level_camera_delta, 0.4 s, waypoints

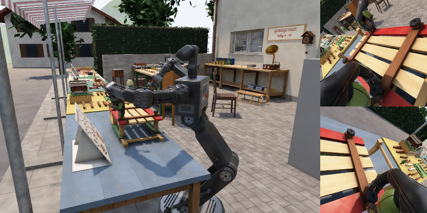R -122 413 1681, 0 100 0, -91 0 42, 24, tips 13 27 124, 23 67 125, 5 66 125, -10 42 56, -22 41 51. L -254 413 1360, 0 100 1, -11 1 -99, 24, tips 17 -27 124, 24 -66 125, 7 -66 125, -10 -43 56, -22 -42 51. Base. Camera 592, 0 25 97, 100 0 0

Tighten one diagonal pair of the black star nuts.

R499500501500597500486t505536484i498482494m500482492r500500500l501499501 L498501501500599501485t500466486i497518494m498518492r500500500l500500500 B500500500
